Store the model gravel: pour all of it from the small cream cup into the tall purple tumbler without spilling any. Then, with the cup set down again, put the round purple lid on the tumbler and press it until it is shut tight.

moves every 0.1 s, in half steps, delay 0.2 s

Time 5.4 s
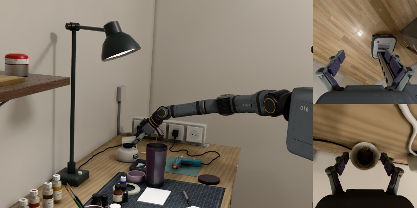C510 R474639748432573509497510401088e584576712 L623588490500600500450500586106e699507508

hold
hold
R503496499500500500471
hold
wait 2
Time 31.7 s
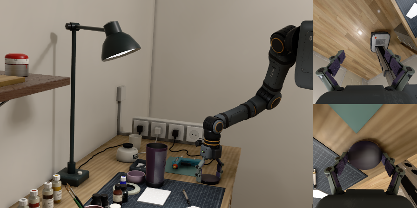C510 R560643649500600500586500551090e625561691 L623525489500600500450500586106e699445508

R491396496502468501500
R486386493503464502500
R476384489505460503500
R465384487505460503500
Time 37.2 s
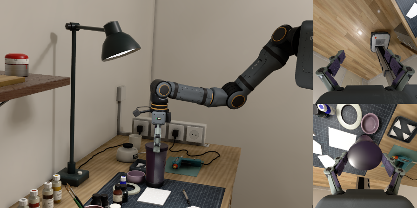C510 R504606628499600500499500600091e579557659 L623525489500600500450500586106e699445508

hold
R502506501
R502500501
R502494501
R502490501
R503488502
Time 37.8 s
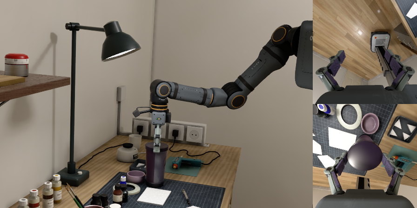C510 R504606628499600500499500600090e579557659 L623525489500600500450500586106e699445508

hold
hold
hold
hold
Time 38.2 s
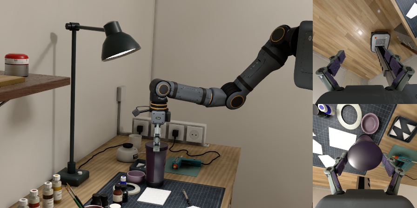C510 R504606628500600500500500600090e579557659 L623525489500600500450500586106e699445508

hold
R500502500
R502506501
R502506501
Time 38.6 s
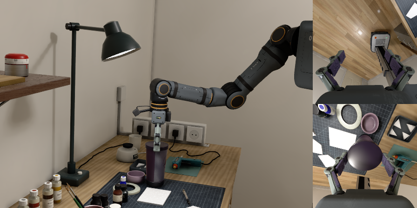C510 R504605628500600500500500600090e579557659 L623525489500600500450500586106e699445508

hold
hold
hold
R502500501501500498516
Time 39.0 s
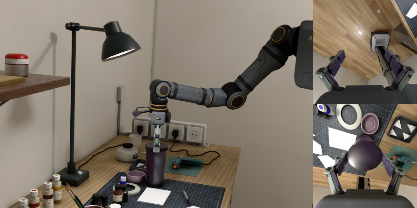C510 R504606628500600500500500600090e579557659 L623525489500600500450500586106e699445508

hold
hold
hold
hold
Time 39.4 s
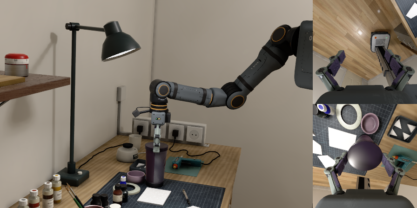C510 R504607628500600501500499600091e579557659 L623525489500600500450500586106e699445508

hold
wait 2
R502496501
R501484503
R499466504
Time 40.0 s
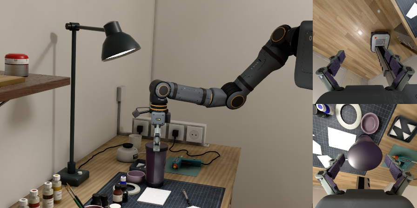C510 R504607628500600501500499600106e579557658 L623525489500600500450500586106e699445508

R492442509
R480426516
R467416524
R458416532498500499500
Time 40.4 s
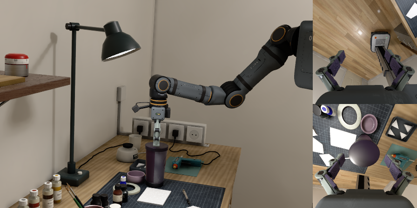C510 R503600629500600501500499600106e578556659 L623525489500600500450500586106e699445508

R453422536
R452430538
R459444530
R469458525
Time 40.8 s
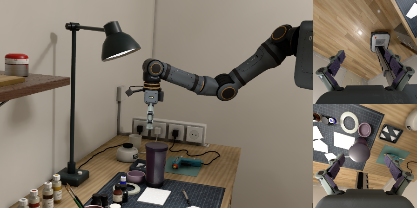C510 R495586635501600500500500600106e571549661 L623525489500600500450500586106e699445508

R484476513
hold
hold
hold
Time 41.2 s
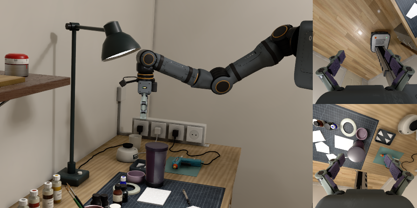C510 R490579638501600500500500600106e565542660 L623525490500600500450500586106e699445508

hold
hold
R502498501
hold
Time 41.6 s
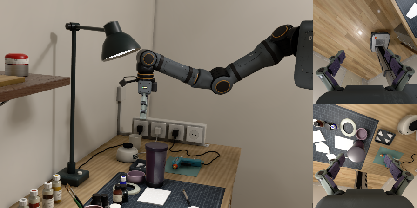C510 R490579638501600500500500600106e565542660 L623525490500600500450500586106e699445508

hold
hold
hold
hold
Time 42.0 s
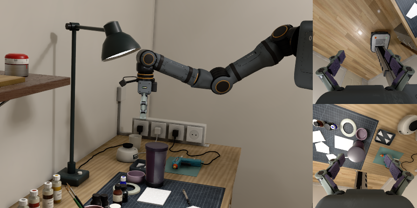C510 R490579638501600500500500600106e565542660 L623525490500600500450500586106e699445508

done
